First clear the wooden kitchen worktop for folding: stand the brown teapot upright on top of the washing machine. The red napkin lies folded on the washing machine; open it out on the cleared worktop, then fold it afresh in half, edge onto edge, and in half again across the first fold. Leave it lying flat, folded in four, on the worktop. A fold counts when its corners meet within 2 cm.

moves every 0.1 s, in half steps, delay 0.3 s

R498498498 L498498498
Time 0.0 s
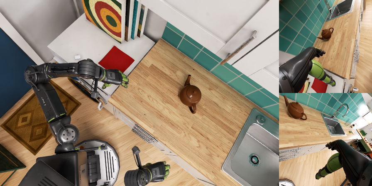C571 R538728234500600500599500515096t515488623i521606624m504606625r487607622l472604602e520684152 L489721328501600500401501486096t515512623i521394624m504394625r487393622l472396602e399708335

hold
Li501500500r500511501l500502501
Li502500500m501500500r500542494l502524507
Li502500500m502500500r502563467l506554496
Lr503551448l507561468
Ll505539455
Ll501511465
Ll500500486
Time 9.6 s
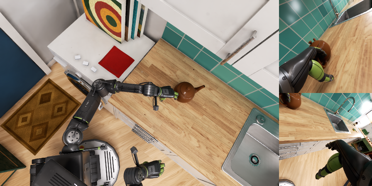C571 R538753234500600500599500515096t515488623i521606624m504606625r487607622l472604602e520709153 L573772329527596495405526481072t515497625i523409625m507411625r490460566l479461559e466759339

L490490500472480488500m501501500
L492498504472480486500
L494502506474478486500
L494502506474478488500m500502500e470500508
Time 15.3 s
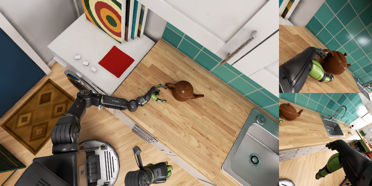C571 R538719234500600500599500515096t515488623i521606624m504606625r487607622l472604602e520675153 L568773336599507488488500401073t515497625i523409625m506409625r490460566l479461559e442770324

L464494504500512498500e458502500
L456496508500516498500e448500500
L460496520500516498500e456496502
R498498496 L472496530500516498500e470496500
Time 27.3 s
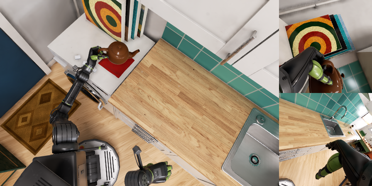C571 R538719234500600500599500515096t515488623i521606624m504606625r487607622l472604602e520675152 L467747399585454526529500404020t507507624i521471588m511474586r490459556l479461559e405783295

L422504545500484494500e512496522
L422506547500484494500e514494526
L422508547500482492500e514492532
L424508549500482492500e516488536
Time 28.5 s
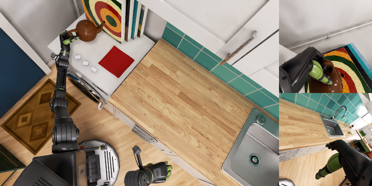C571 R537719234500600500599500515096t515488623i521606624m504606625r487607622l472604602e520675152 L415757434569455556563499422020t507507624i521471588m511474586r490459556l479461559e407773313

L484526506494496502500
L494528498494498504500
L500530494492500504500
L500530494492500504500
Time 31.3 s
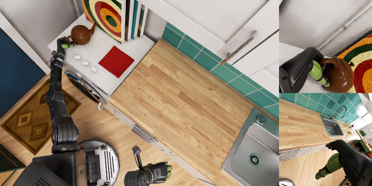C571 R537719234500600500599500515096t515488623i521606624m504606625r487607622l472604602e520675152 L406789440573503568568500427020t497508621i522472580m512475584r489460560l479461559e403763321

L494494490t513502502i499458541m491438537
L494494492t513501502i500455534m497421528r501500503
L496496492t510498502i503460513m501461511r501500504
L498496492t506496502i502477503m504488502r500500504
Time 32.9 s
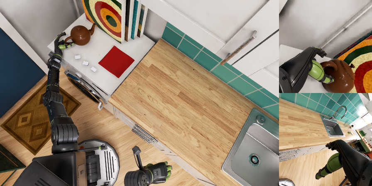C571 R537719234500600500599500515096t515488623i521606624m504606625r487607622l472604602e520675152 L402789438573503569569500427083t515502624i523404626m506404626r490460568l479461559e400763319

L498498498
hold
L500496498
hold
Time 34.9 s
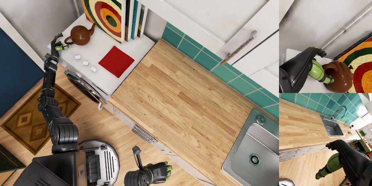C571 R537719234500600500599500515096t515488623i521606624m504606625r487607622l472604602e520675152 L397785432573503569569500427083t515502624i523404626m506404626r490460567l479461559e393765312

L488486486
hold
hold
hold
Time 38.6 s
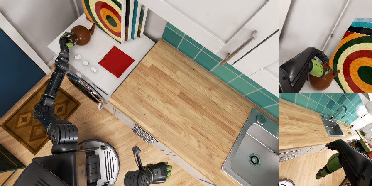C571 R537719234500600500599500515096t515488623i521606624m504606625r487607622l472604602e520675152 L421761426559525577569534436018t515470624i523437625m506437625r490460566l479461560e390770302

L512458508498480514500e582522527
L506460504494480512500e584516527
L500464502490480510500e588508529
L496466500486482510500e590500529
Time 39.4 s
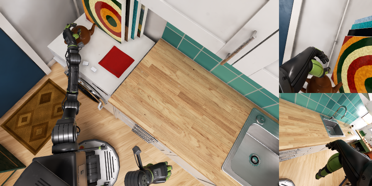C571 R538719234500600500599500515096t515488623i521606624m504606625r487607622l472604602e520675152 L425746432530538588577545455018t515470624i523437625m506437625r490460566l479461560e425779313

L484494478472494502500e580464527
L486502474470500500500e574458527
L488506472472504498500e568452525
L492510470472508496500e564448524
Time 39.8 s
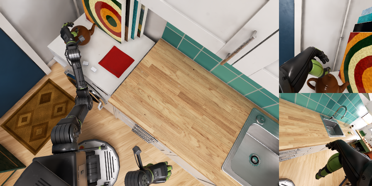C571 R538719234500600500599500515096t515488623i521606624m504606625r487607622l472604602e520675152 L422743429520554582580540454018t515470624i523437625m506437625r490460566l479461560e444775319

L496514466472512494500e558442524
L502516462472516492500e550440524
L508518462474522492500e544438522
L512518462478524490500e538436520
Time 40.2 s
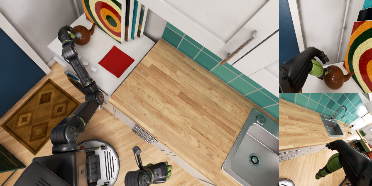C571 R538719234500600500599500515096t515488623i521606624m504606625r487607622l472604602e520675152 L420746423523570568579527445018t515470624i523437625m506437625r490460566l479461560e460764324

L516518460482526488500e532436518
L520516460484528488500e528436516
L522514460488530488500e520438516
L526512462490530486500e514440514
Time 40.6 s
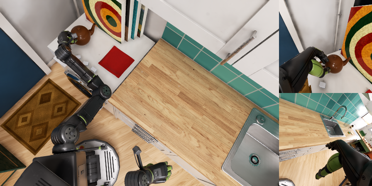C571 R538719234500600500599500515096t515488623i521606624m504606625r487607622l472604602e520675152 L422751414537579549571510430018t515470624i523437625m506437625r490460566l479461560e470751329

L530508462494530486500e510442512
L530506464498530486500e504446512
L530504466500528486500e502452510
L530500468502526486500e498450510
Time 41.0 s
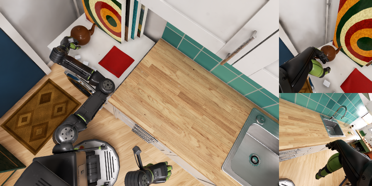C571 R538719234500600500599500515096t515488623i521606624m504606625r487607622l472604602e520675152 L428755405554579531554496416018t515470624i523437625m506437625r490460566l479461560e475737332

L528498468504524486500e498452508
L526496470506524486500e494458508
L526494474508522486500e494468506
L522494478508518488500e492470506
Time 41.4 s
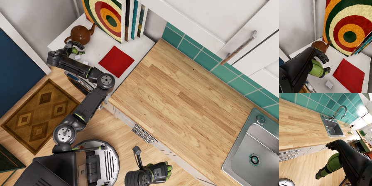C571 R538719234500600500599500515096t515488623i521606624m504606625r487607622l472604602e520675152 L436757398567572517534492406018t515470624i523437625m506437625r490460566l479461560e476725334

L520492480508516490500e492472506
L516492480506514490500e492476504
L514492484506512492500e492482504
L512494486506508492500e496486502
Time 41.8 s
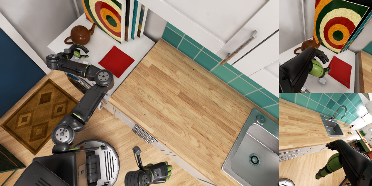C571 R538719234500600500599500515096t515488623i521606624m504606625r487607622l472604602e520675152 L442756392576564510517494402018t515470624i523437625m506437625r490460566l479461560e475717335

L508494490504506494500e496488502
L504494492504504496500e494488502
Le494494502
L498496496
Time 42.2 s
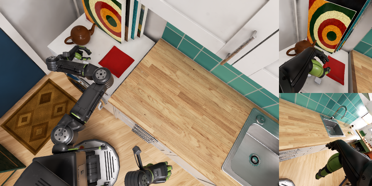C571 R538719234500600500599500515096t515488623i521606624m504606625r487607622l472604602e520675152 L446754388581559506508498400018t515470624i523437625m506437625r490460566l479461560e474713336

L498496498500502500500
hold
L498498498500500500500
hold
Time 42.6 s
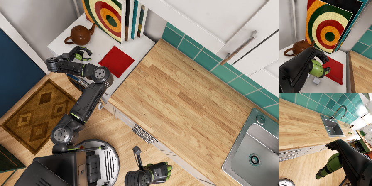C571 R538719234500600500599500515096t515488623i521606624m504606625r487607622l472604602e520675152 L447754388582557505506500400018t515470624i523437625m506437625r490460566l479461560e474711336

hold
hold
L496498498
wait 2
L500498498
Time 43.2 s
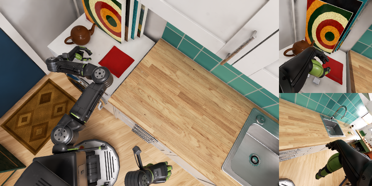C571 R538719234500600500599500515096t515488623i521606624m504606625r487607622l472604602e520675152 L447754388582558505506500400018t515470624i523437625m506437625r490460566l479461560e474711336

L508502500502504504500
L520506504504508508500e506492496
L536514510506514514500e516486490
L550520512508520520500e524500486
L558524514510524522500
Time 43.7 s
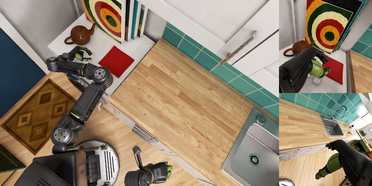C571 R538719234500600500599500515096t515488623i521606624m504606625r487607622l472604602e520675152 L448755388581558504505500400018t515470624i523437625m506437625r490460566l479461560e474712336

L560524516512526524500
L560526518512526524500
L560526518512524524500
L562526516512524524500
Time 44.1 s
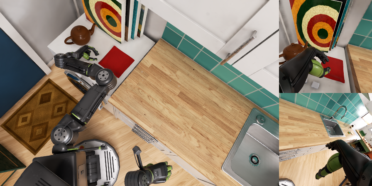C571 R538719234500600500599500515096t515488623i521606624m504606625r487607622l472604602e520675152 L458760391573569497490506401018t515470624i523437625m506437625r490460566l479461560e479711333

L562526514510524524500
L562526514510524524500
L562526516512526524500
L562528516512526524500
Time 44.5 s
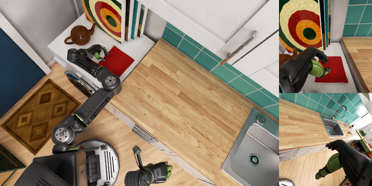C571 R538719234500600500599500515096t515488623i521606624m504606625r487607622l472604602e520675152 L471767395557582491469511406018t515470624i523437625m506437625r490460566l479461560e486717328

L562528514512524524500
L562526514512524524500
L562526514512524524500
L562528514512524524500
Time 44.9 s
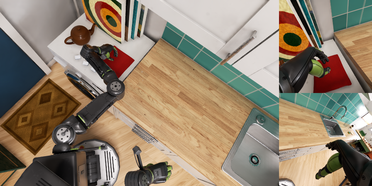C571 R538719234500600500599500515096t515488623i521606624m504606625r487607622l472604602e520675152 L485774399538592488449510415018t515470624i523437625m506437625r490460566l479461560e490724324

L558530514512524522500
L552534512512522518500
L548538510512520514500
L542540510510520510500
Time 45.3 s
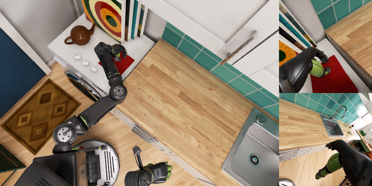C571 R538719234500600500599500515096t515488623i521606624m504606625r487607622l472604602e520675152 L499781402518598491432506427018t515470624i523437625m506437625r490460566l479461560e492730321

L534540508510516508500
L522530506508512504500
L516518502506508502500
L506506500
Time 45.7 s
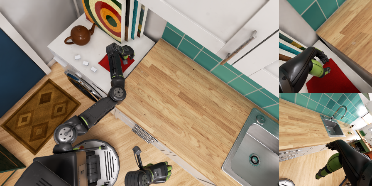C571 R538719234500600500599500515096t515488623i521606624m504606625r487607622l472604602e520675152 L509790406505600497420502440018t515470624i523437625m506437625r490460566l479461560e490736321

hold
hold
L496504498500496500500
L496512502500492500500
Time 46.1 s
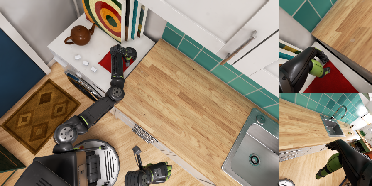C571 R538719234500600500599500515096t515488623i521606624m504606625r487607622l472604602e520675152 L513795407502600501417502445018t515470624i523437625m506437625r490460566l479461560e488739322

L496520504500488502500
L494522504500486502500
L496520500500490500500
L496514498
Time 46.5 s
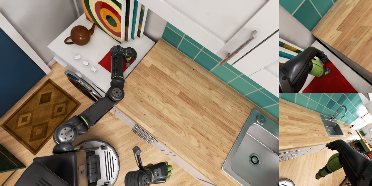C571 R538719234500600500599500515096t515488623i521606624m504606625r487607622l472604602e520675152 L513797408502600501418502442018t515470624i523437625m506437625r490460566l479461560e488739322

L498508498
L498504498
hold
hold
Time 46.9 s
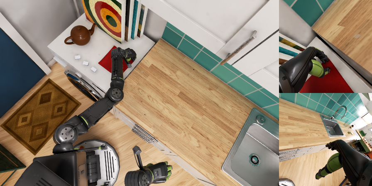C571 R538719234500600500599500515096t515488623i521606624m504606625r487607622l472604602e520675152 L513802409501600501423502437018t515470624i523437625m506437625r490460566l479461560e487742321

Li501499500
hold
hold
L498500496
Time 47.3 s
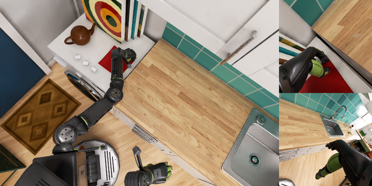C571 R538719233500600500599500515096t515488623i521606624m504606625r487607622l472604602e520675153 L513802409502600501423502437018t515470624i523437625m506437625r490460566l479461560e486742322

L498498496
Lm500500501
hold
hold
Lt500495500i500504500m500505500
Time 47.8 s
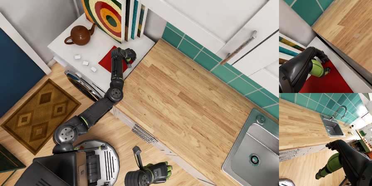C571 R538719234500600500599500515096t515488623i521606624m504606625r487607622l472604602e520675153 L513802409501600501423502437018t515470624i524437625m506437625r490460566l479461560e487742322

Lm500506500
Li500504500m500506500
Lt500496500i500504500m500505500
Lt500496500i500504500m500505500
Lt500496500i500504500m500505500
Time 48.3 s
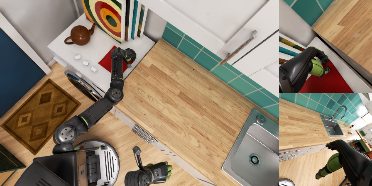C571 R538719234500600500599500515096t515488623i521606624m504606625r487607622l472604602e520675152 L513802409501600501423502437011t515467624i524440625m506441625r490460566l479461560e487742322

Lt500495500i500504500m500505500
Lt500495500i500504500m500505500
L500498498t500494500i500505500m500506500
Lt500492499i500505500
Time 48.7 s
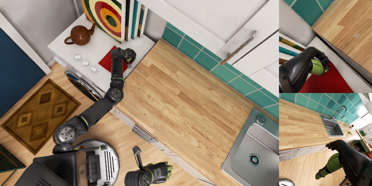C571 R538719234500600500599500515096t515488623i521606624m504606625r487607622l472604602e520675152 L513802409501600501423502437002t515463625i524445625m506447625r490460566l479461560e487742322

Lt500493499i500505499
L498500496t500491497i499502499m499505498
Lt501484495i498505498m499508496r500500498l500500498
Lt502478492i497507497m498511494r500500497l501500497
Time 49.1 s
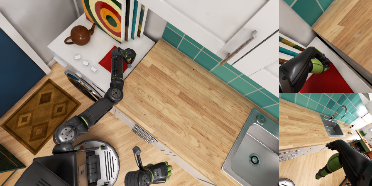C571 R538719234500600500599500515096t515488623i521606624m504606625r487607622l472604602e520675152 L513802409501600501423502437000t515462626i524449626m507451627r490460566l479461560e487742322

Lt502477492i497508497
Lr500500497l501499497
Lr500500497
Lr500500497l500500498
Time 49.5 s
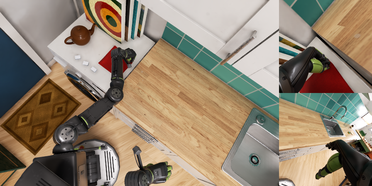C571 R538719234500600500599500515096t515488623i521606624m504606625r487607622l472604602e520675152 L513802409501600501423502437000t514460626i524451625m504452626r490460564l479461558e487742322

Lr500500497l500500498
Ll500500498
L498496496r500499497l500499498
L498492496l500499498
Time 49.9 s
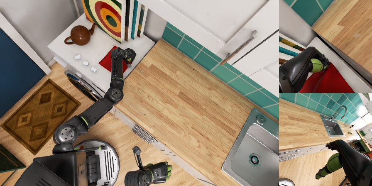C571 R538719234500600500599500515096t515488623i521606624m504606625r487607622l472604602e520675152 L513802409501600501423502437000t514454624i524451625m502454625r491460561l479460555e487742322

L498486494
L496478492r499499499l500499499e510486498
L494474492l500499499
L494472492r499499499
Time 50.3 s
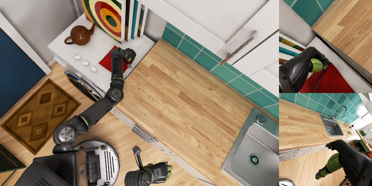C571 R538719234500600500599500515096t515488623i521606624m504606625r487607622l472604602e520675152 L512801408501600501423502437000t514453624i524450625m503455625r491459558l479459552e487742321

L496476494r500499499
L496484496r500499499
L496490496t501502500i500501499m503494501r500499500
Lr500501503l501501503
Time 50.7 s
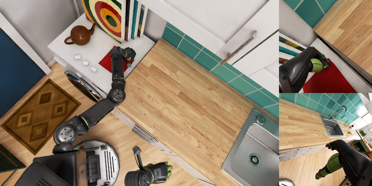C571 R538719234500600500599500515096t515488623i521606624m504606625r487607622l472604602e520675152 L512796407501600501423502437000t514452624i524450626m503457624r490458557l478458551e490739320

Lt501500500i499502499r500501506l501502505
Lt500496498i498506498m501499500r500500503l501501503
Lt499500500i498504499m500497501r500499499l500500499
Lt500502500i499503499m500496502r500500499l501500500
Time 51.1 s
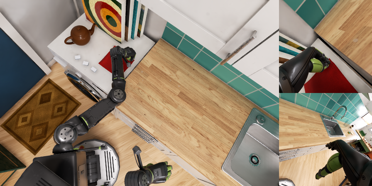C571 R538719234500600500599500515096t515488623i521606624m504606625r487607622l472604602e520675152 L511795407501600501423502437000t516453623i525448626m506454623r490458558l479459553e490739320

Lm499496502r500501502l500501502
Lr500501503
Lt501501499
hold
hold
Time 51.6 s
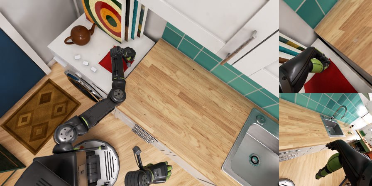C571 R538719234500600500599500515096t515488623i521606624m504606625r487607622l472604602e520675152 L511795407501600501423502437000t516453623i525447626m505454623r490459561l479460555e490739320

L498496498500498500500t501503500i500501500m499494502
L498498498500496500500t500511501i502493501m500487503r500500502l501500501
L498500498500494500500t500519502i501488501m499481503r500501503l500500502
L498502498502490498500t500518501i500484501m500483501r500501503
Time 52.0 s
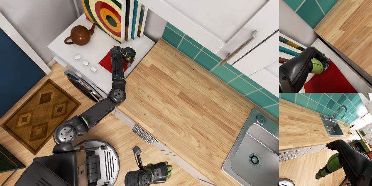C571 R538719234500600500599500515096t515488623i521606624m504606625r487607622l472604602e520675152 L511795407501600501423502437000t516453622i525448626m505454623r490459562l478461556e490739320

L498502500502488498500t500511501i499489500m501490500r500500502l500500502
L498502500502486500500i498496499
L498502500502486500500t499501501m501499500
L498504500502488498500t499500500i499501499
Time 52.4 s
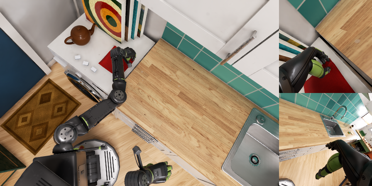C571 R538719234500600500599500515096t515488623i521606624m504606625r487607622l472604602e520675152 L512796407502600502427503432022t516471623i526434627m504435626r490460565l478461558e491739318

L496506500500490498500
L496508498500492500500t499499500m501501499
L498512498502494500500
L498514498
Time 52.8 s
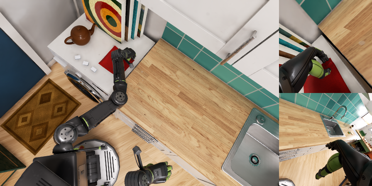C571 R538719234500600500599500515096t515488623i521606624m504606625r487607622l472604602e520675152 L511798408503600503434504425026t516474624i524433626m505432626r490460566l479461559e492740317

L500512498500500500500
L498508498
L498504496
hold
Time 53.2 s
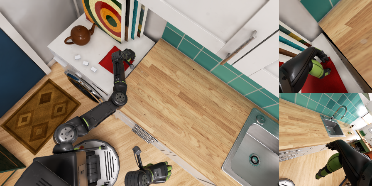C571 R538719234500600500599500515096t515488623i521606624m504606625r487607622l472604602e520675152 L511801408502600503436504423025t515473624i524433626m506433625r490460566l479461559e492742316

hold
hold
Lt500496500i500506499m500505500
L496498494i500506500
L494498492
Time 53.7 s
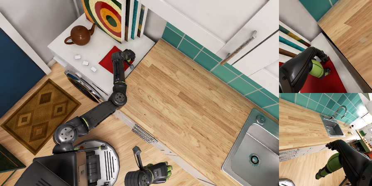C571 R538719234500600500599500515096t515488623i521606624m504606625r487607622l472604602e520675152 L511802408502600503436504423024t515472624i524433626m506433625r490460566l479461559e492743316

L496498492t500496500i500505500m500505500
L494498494i500506500m500505500
L494498494t500497500i500506500m500505500
L494498492t500496500i500506500m500505500
